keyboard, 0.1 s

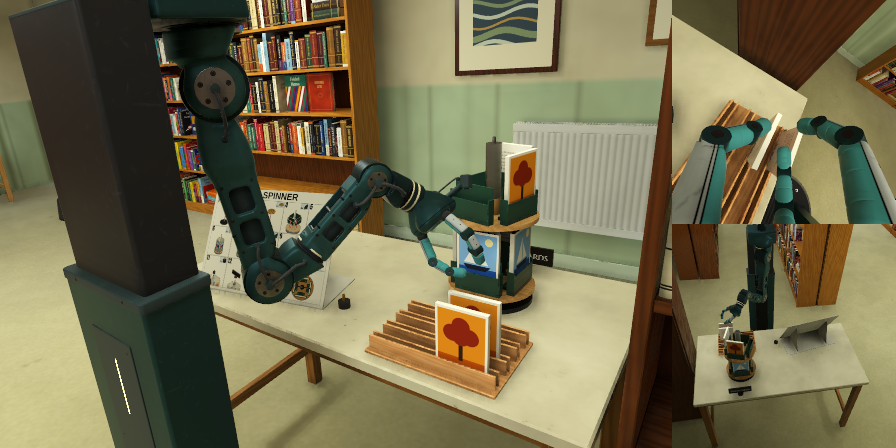R 222 383 846, 56 71 -42, -60 0 -80, 36, tips 0 -26 152, 23 13 152, -22 13 152. Base. Camera 1333, -3 32 95, 100 8 0

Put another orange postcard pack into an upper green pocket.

> a1 f6 e1
